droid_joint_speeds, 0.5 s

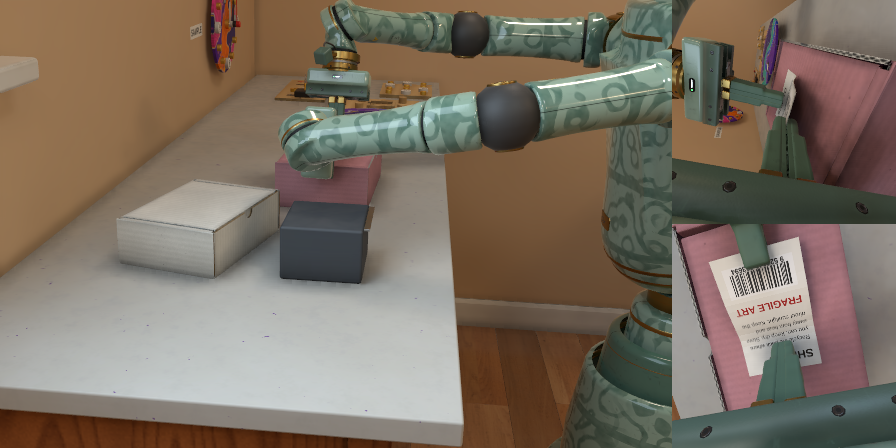R joints 101 10 -80 52 126 -100 -13, 648 -29 941, 3 31 -95, 100 -7 1, 0. L joints 95 25 -99 47 -30 80 -32, 652 63 950, -5 -97 -25, 2 25 -97, 0. Torso joints 232. Base. Camera 525 1459 1285, 7 -94 -32, -100 -9 3

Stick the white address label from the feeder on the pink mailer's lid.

[0.00, 0.00, 0.00, 0.00, 0.00, 0.00, 0.00, 1.00, 0.01, 0.00, 0.00, 0.00, 0.00, 0.01, 0.02, 0.85, 0.000, 0.000, 0.000, 0.000]
